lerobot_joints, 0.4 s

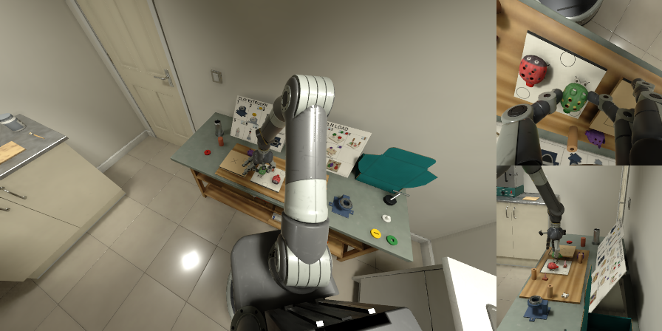R joints 11 43 9 107 -21 35 -80, 580 -30 91, 0 1 -100, 23 97 1, 42, tips 0 -42 176, 30 100 174, 0 24 177, -30 108 170. Torso joints 846. Base. Camera 13 145 907, 60 -10 -80, -17 -99 0
{"j1.pos": 11.3, "j2.pos": 43.2, "j3.pos": 9.3, "j4.pos": 107.4, "j5.pos": -20.5, "j6.pos": 35.4, "j7.pos": -80.5, "grip.pos": 28, "thumb_x.pos": 0.0, "thumb_y.pos": -41.8, "thumb_z.pos": 175.5, "index_x.pos": 30.3, "index_y.pos": 100.1, "index_z.pos": 174.4, "middle_x.pos": 0.0, "middle_y.pos": 23.7, "middle_z.pos": 177.3, "ring_x.pos": -30.3, "ring_y.pos": 107.9, "ring_z.pos": 170.4, "t1.pos": 845.6, "forward.pos": 0.0, "left.pos": 0.0, "turn_left.pos": 0.0}

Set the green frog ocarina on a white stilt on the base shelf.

{"j1.pos": 10.3, "j2.pos": 44.9, "j3.pos": 9.2, "j4.pos": 107.4, "j5.pos": -20.6, "j6.pos": 32.8, "j7.pos": -79.5, "grip.pos": 18, "thumb_x.pos": 0.0, "thumb_y.pos": -33.4, "thumb_z.pos": 174.3, "index_x.pos": 30.3, "index_y.pos": 99.7, "index_z.pos": 174.6, "middle_x.pos": 0.0, "middle_y.pos": 11.7, "middle_z.pos": 173.4, "ring_x.pos": -30.3, "ring_y.pos": 108.2, "ring_z.pos": 169.8, "t1.pos": 845.6, "forward.pos": 0.0, "left.pos": 0.0, "turn_left.pos": 0.0}
